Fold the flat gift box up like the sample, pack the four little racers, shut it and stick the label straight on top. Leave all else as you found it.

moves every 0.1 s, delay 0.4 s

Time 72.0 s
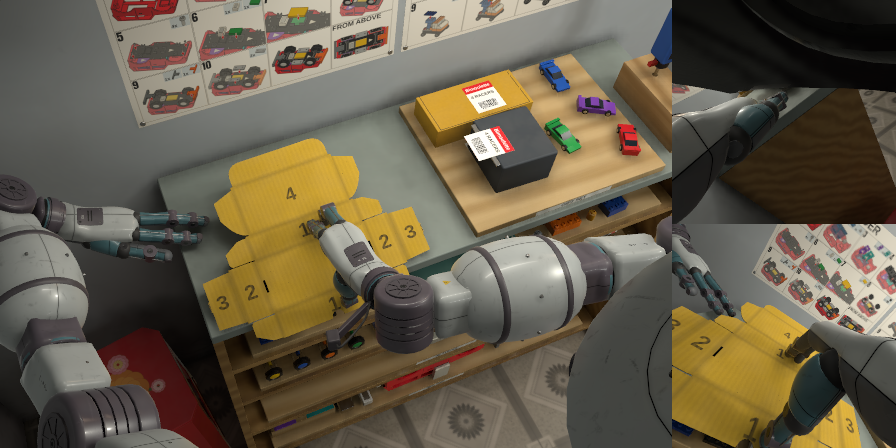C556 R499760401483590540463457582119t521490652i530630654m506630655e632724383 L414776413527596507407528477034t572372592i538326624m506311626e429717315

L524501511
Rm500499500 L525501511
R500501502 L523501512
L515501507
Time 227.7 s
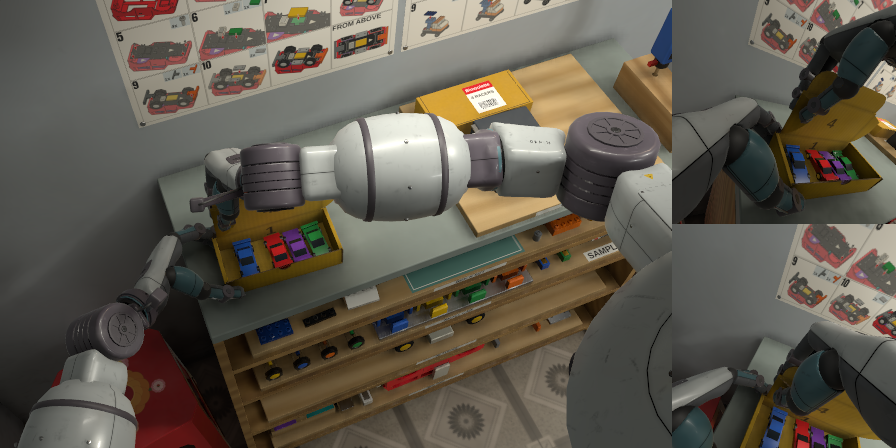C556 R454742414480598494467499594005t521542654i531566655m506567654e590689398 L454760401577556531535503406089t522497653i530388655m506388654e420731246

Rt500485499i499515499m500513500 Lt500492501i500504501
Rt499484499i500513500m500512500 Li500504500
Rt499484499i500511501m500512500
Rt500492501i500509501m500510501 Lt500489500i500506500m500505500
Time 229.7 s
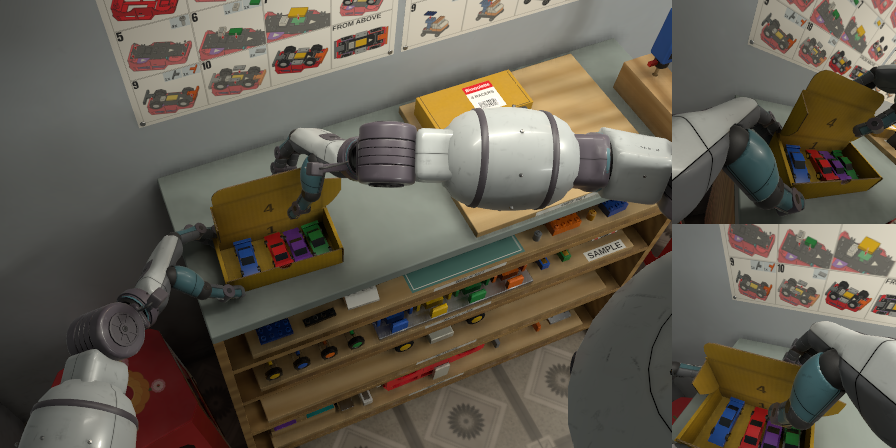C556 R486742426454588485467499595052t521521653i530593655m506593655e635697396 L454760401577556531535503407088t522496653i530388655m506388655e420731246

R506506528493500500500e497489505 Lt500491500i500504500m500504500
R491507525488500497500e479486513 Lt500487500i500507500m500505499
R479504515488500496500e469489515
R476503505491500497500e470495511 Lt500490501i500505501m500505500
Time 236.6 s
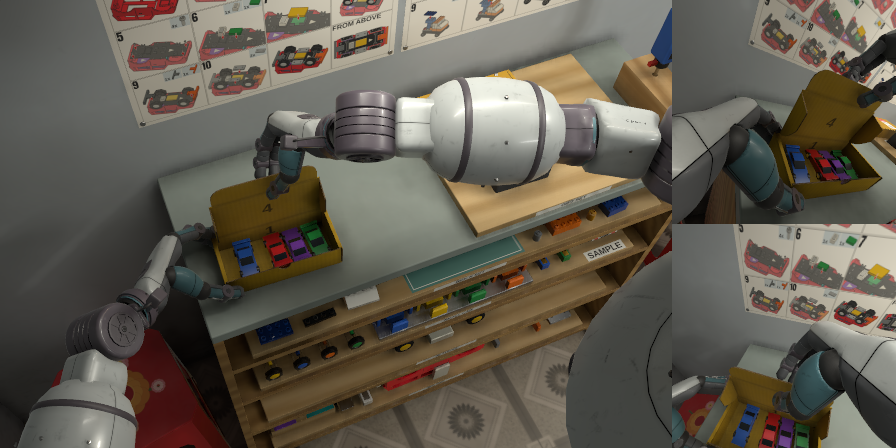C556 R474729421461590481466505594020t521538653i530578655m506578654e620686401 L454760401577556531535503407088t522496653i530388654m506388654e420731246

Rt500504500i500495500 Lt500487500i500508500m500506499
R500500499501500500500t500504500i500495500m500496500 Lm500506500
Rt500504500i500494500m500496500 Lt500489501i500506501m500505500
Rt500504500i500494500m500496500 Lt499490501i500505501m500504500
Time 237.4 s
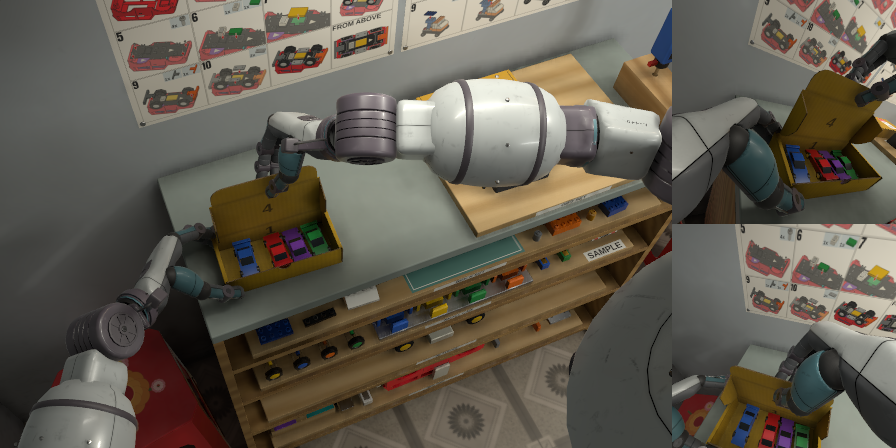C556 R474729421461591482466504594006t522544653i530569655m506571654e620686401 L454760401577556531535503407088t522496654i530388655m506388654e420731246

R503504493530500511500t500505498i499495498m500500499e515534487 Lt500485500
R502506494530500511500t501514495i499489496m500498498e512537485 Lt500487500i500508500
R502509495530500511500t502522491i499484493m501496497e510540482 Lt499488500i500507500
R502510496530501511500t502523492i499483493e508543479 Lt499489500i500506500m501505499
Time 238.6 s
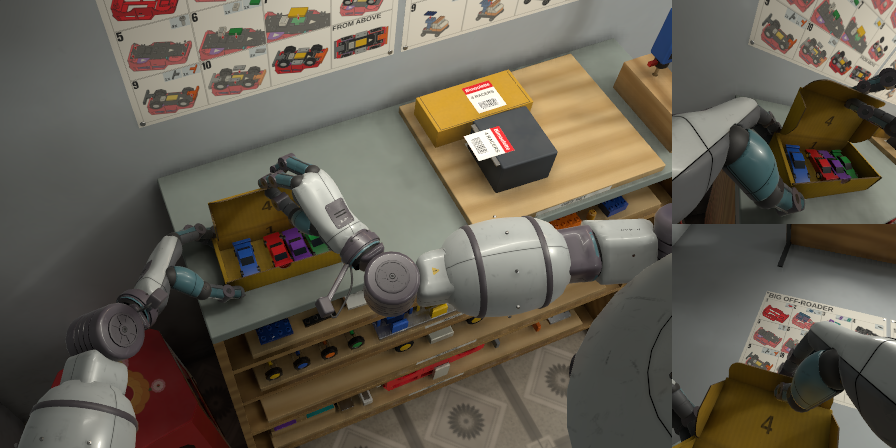C556 R475733419432537563486409538000t522550652i530567655m506566653e629723384 L454760401577556531536503407089t522496653i530387655m506387654e420731246

R500507502506500502500 Lt499490500i500506500m500505500
R500504501t501518493i499483493m500493497 Lt499491500i500504500m500504500
Lt499493500m500503500
Lt499494500i500503500
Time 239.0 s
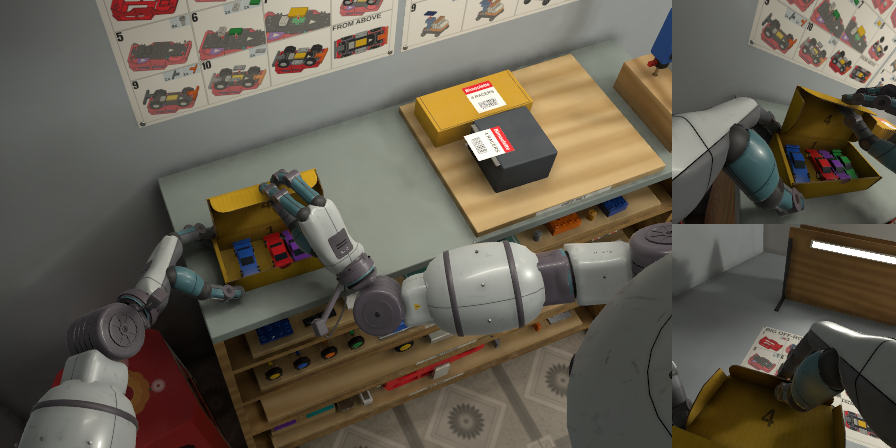C556 R475737420429503571499400503000t522550652i530566654m506567653e622728381 L454760401577556531535503407088t522496653i530388655m506388654e420731246

Lt499495500i500502500
R501502501497500498500t501513496i499488496m500495498 Lt499496500m500502500
R502494498487500495500t500504499i500497499m500498500 Lt499497500i500501500
R504486493476500492500t500500499i500501500m500501500e523493501
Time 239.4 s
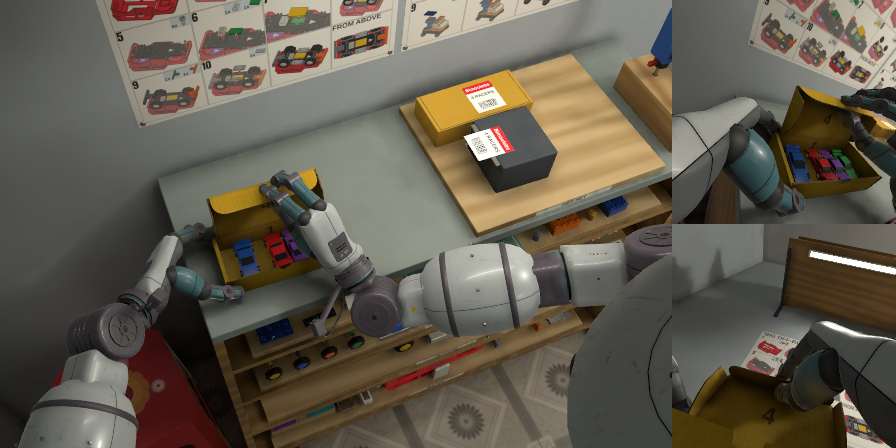C556 R475737420429502571500400502000t522549652i530566655m506567653e622728381 L454760401577556531536503407089t522497653i530388654m506387654e420731246

R506481486472500490500t500500499e525490503 Lt499497501
R507480482472499490500i500501500m500502500e520486506
R506481480472498491500t500500499m500502500e515483509
R504479481472497492500t500498500i500503499m500504500e509477514 Lt499494500i500503501
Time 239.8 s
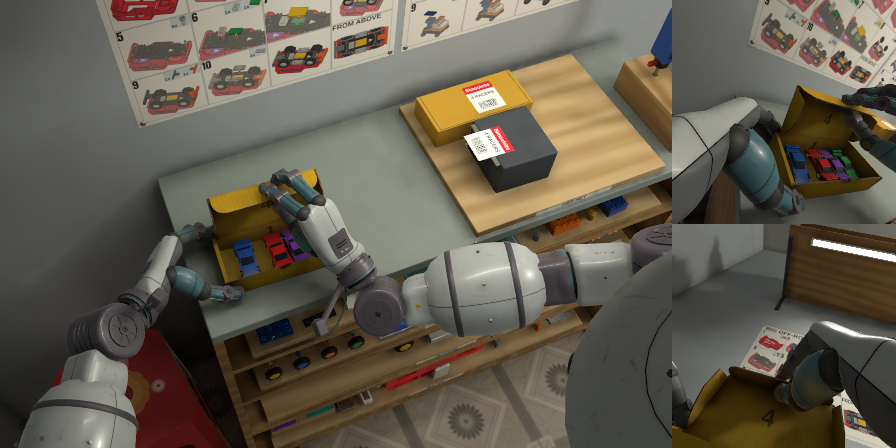C556 R475735418430518569494402519000t522548653i530567655m506567654e627727381 L454760401577556531535503407090t522498653i530387654m506387654e420731246

R502482488471497491500t500492500i500510499m500507500e504471518 Lt500490500i500505501m500504500
R499483497470497491500t500488501i500513500m500511501e499465521 Lt500487500i500507501m500505500
R497482505470498491500t500488501i500513500m500512501e494458523
R496484511470499490500t500493501m500507501e490455523 Lt500490500
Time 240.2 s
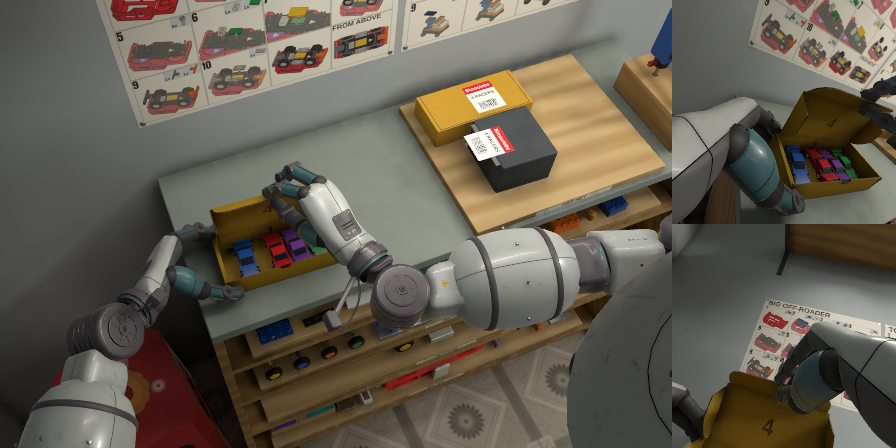C556 R478728410433552553481419555002t522547652i530568655m506570653e633720385 L454760401577556531535503407090t521498653i530387654m506387654e420731246

R493488519470500489500e486455522 Lt500491500i500505500
R491494525470500488500t500499500e482459519 Lt500492500i500504500m500504500
R489499530470499489500e479463516 Lt500493500
R490501529473499490500 Lt500494500i500503500m500503500
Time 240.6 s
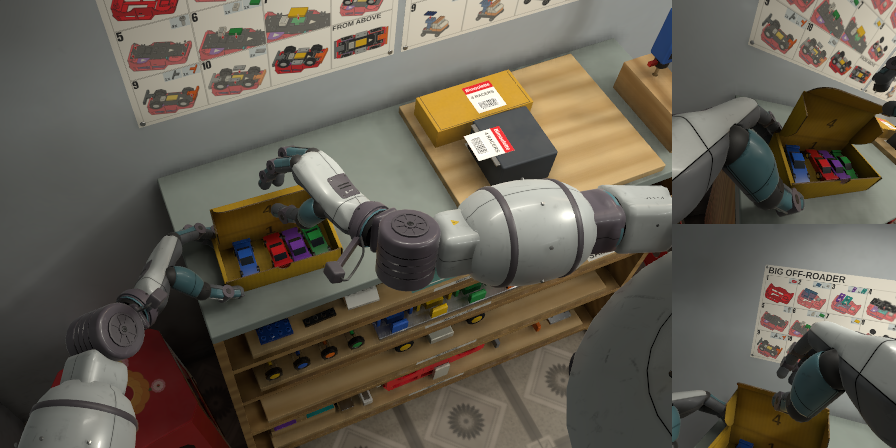C556 R477722409439574528471447580027t521535653i530582654m506582654e632709391 L454760401577556531535503407088t521496653i530388655m506387654e420731246

R494500518483500494500 Lt500495500i500502500
Lt500496500i500501500m500502500
hold
Lt499497500
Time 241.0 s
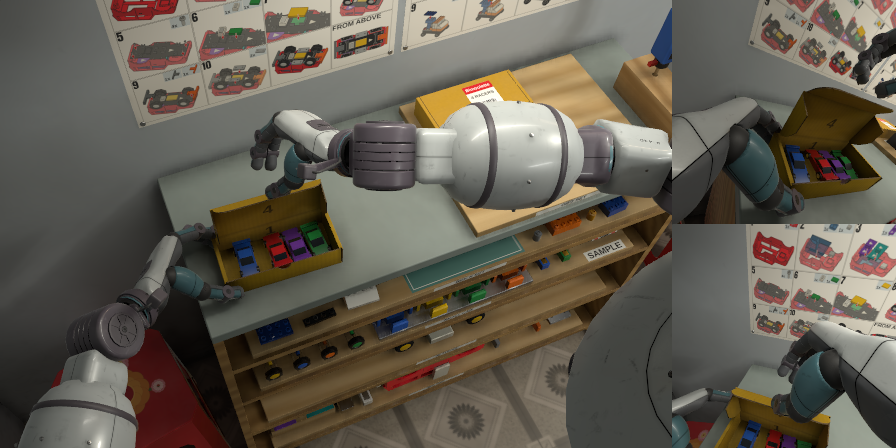C556 R474721419452588493466489593030t521533653i530584654m506583654e625693399 L454760401577556531535503407089t521497653i530388654m506387654e420731246

R500501500 Li500501500
hold
Lt500498501
R500501500
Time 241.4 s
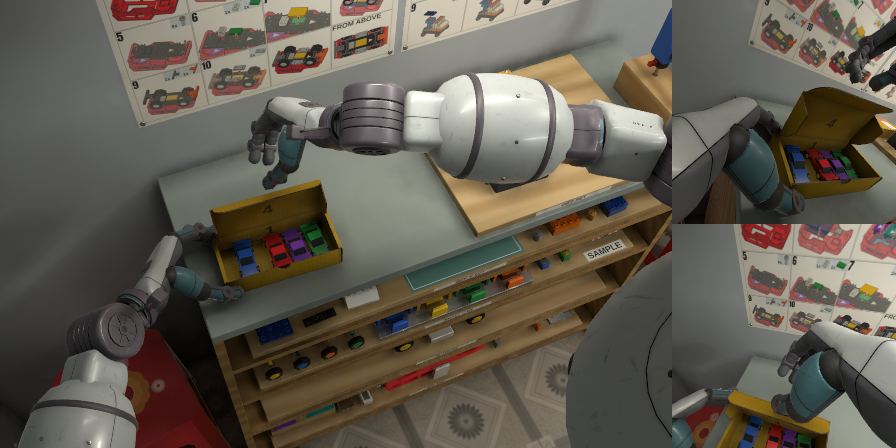C556 R473721421456588484466499594030t521533653i530584654m506583654e621688401 L454760401577556531535504407090t521497653i530387654m506387654e420732246

Li500500501
Lt500495500i500501500
Lt500491500i500504500m500503500
Lt500488500i500506500m500504500
R498506501495500499500 Lm500505500
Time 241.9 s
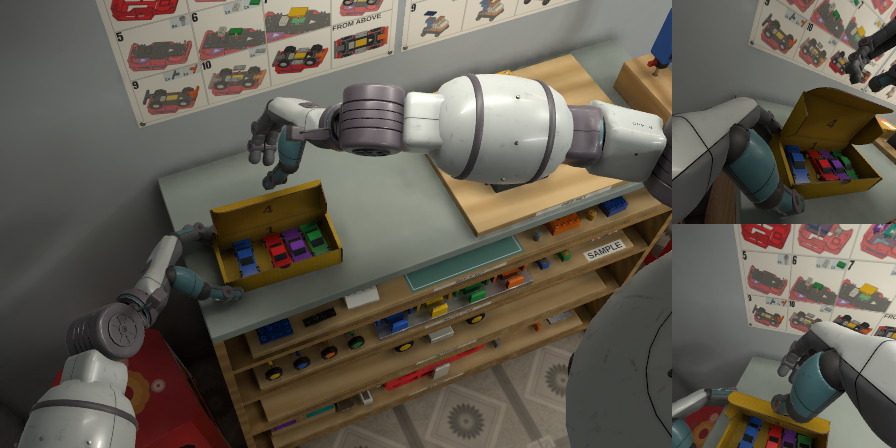C556 R473721421456588485466499594030t521533653i530584654m506583654e621688401 L454760401577556531535503407090t521498653i530387654m506387654e420731246

R496515502487500498500 Lt500492501i500504501m500504500
R497520500484501497500 Lt500494501i500503501m500503500
R499518496487501498500e495504499 Lt500495500i500502500
R503514490492500499500 Lt500494500i500502500
R506511485 Lt500490500i500504500m500504500
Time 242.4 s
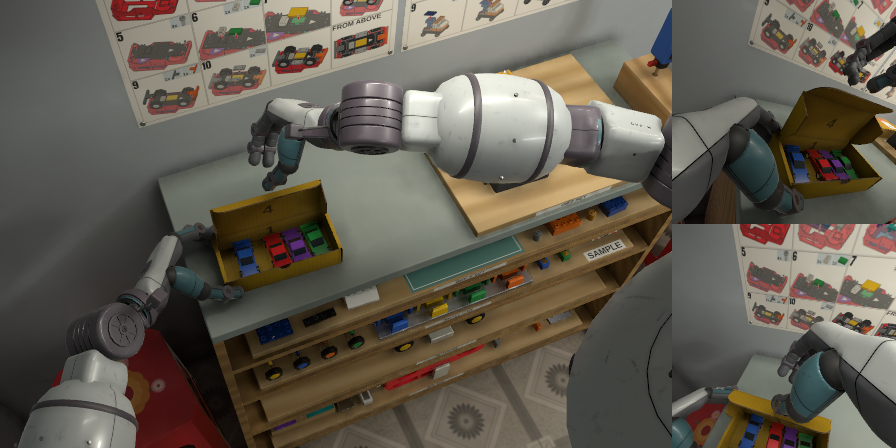C556 R473724421457587477466507594030t521533653i530584654m506583654e620689400 L454760401577556531535503407089t521496653i530387654m506387654e420731246

R507511481502500500500 Lt500491501
R507511480506500502500t499499500 Lt500493501i500503500m500503500
R507512480510500503500 Lt500494501i500502500
R507512480514500505500 Lt500495500
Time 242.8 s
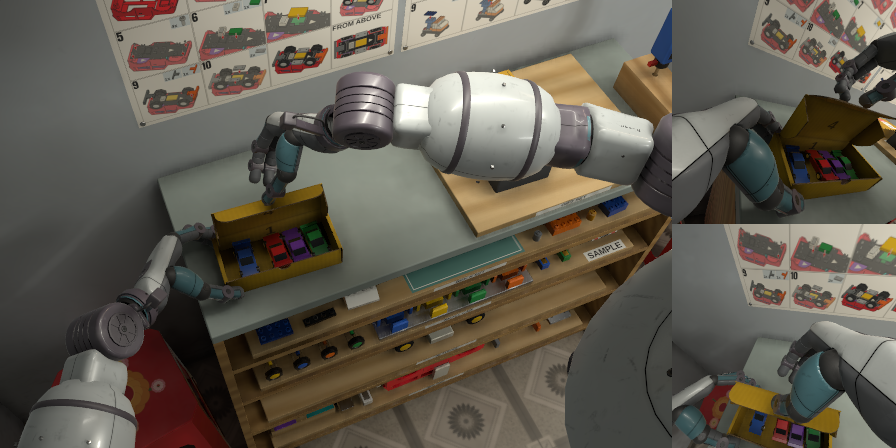C556 R473730417459585466467520592030t522533653i530584654m506583654e620692400 L454760401577556531535503407089t521497653i530388655m506387654e420731246

R507513480519500507500e517520490 Lt500493500i500503500
R507514480523500508500e517526487 Lt500492501i500504501
R506515481525500509500e516533483
R505517482526500509500e514539480 Lt500493501i500503501
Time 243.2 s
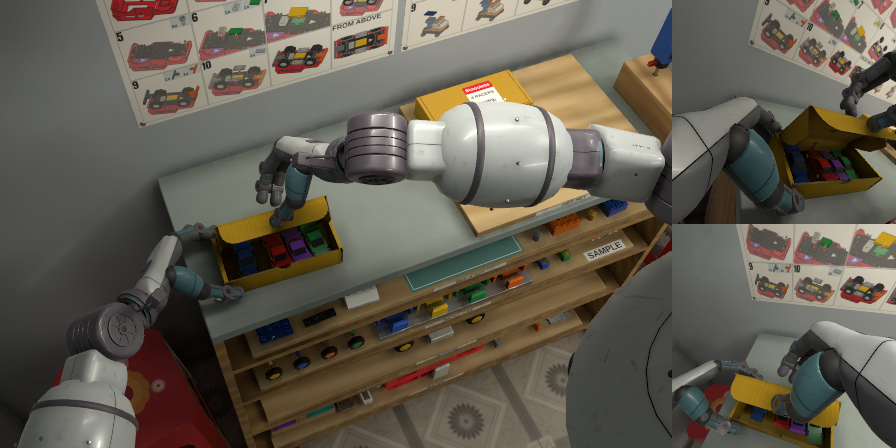C556 R476734410455587478466507594030t522533653i530584654m506583654e625698397 L454760401577556531535503406089t521497653i530387654m506387654e420731246

R503512487520500507500e510530483 Lt500492500i500504500m500504500
R501506494510500504500e505516491 Lt501487500i500507500m501506500
R500501500m501500500 Lt501484500i499509500
Rt499499501 Lt501485500
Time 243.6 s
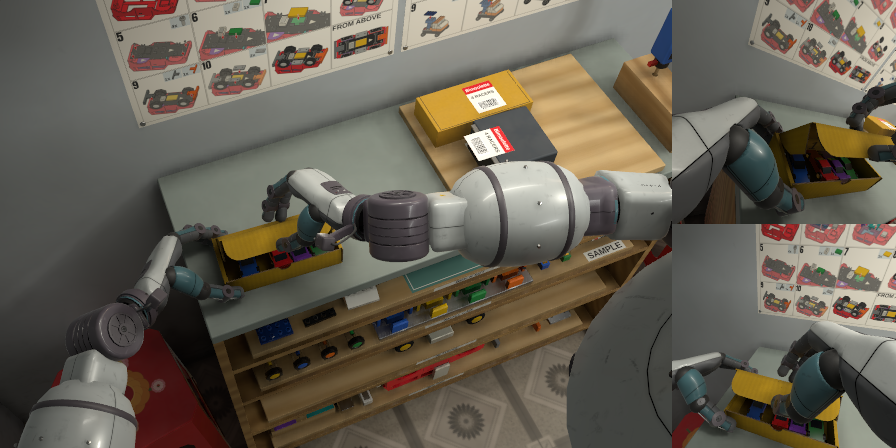C556 R479740403445583507467471590030t522533653i530584654m506583654e632710391 L454760401577556531535503406089t521497654i530387655m506387654e420731246

Lt500488501i499507501
Lt501490501i500506501m500505500
Rm499500500 Lt501491501i500505501
R499502501501500500500 Lt501490500
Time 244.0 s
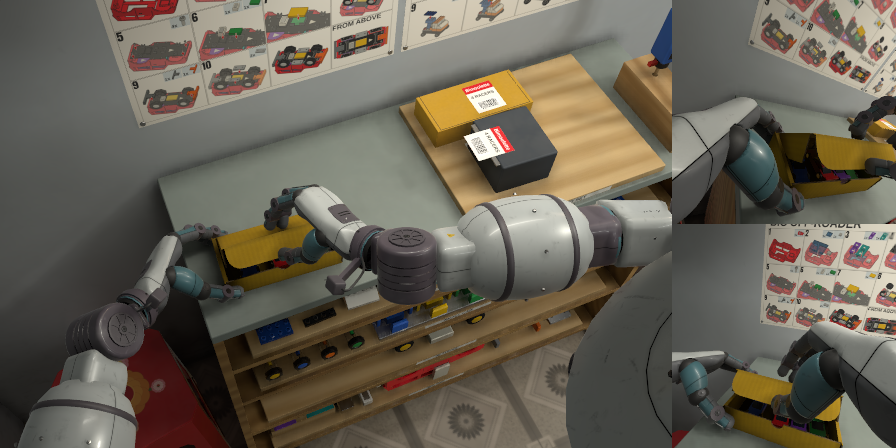C556 R479741402442580514468462587030t521533653i530584654m506583654e633714389 L454760401577556531535503406088t522496653i530388655m506387654e420732246

R498506503506500502500 Lt501486500i500508500m500506500
R497511505510500504500t500500499 Lt501485500i500509500
R497516507509500504500t500501499
R497517506506500502500e500512492 Lt500487500i499507500
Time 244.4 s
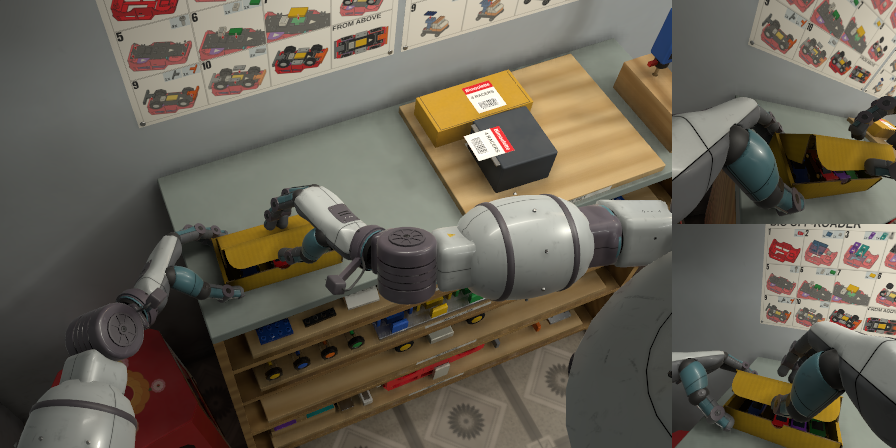C556 R479741402442580514468462587031t521532654i530584654m506583654e633714389 L454760401577556531535503406088t522496654i530388655m506388655e420731246

R499517501501500501500t500501500e500507495 Lt500488500
R501516496498500500500 Lt500490500i500506500m500505499
R502511495 Lt500491501i500505501
Rt501502500 Lt500492501i500504501m500504500
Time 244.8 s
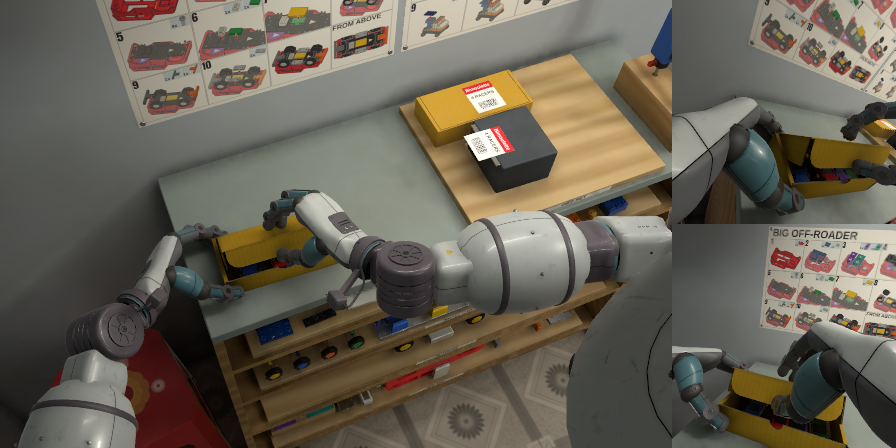C556 R478746404439576522470452582031t521532653i530584654m506583654e634719386 L454760401577556531535504407088t522496653i530388655m506387655e420732246

Rt501505499 Lt500493500
R499502501t501508499i499498500m500496499 Lt500492500i500505500
R500502500499500499500 Lt500493500i500504500m500504500
R501501497496500498500t501506499i500499500m500497499 Lt500498500i500501500m500501500
